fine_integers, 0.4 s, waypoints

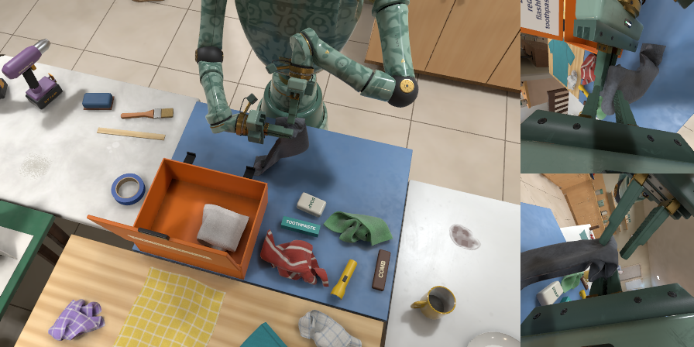R 447 72 247, 0 100 0, 5 0 100, 4. L 409 72 273, 64 0 -77, -77 0 -64, 26. Base. Camera 1177 200 1368, -46 -14 -88, -25 97 -2
44719,7165,24703,-593,-21903,-21985,351,40936,7197,27304,-18152,18186,-6600,2619,0,0,0

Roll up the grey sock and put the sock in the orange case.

44763,7171,24768,-585,-21909,-21985,27,39080,7610,29497,-18197,18086,-6591,4587,-54,-39,0
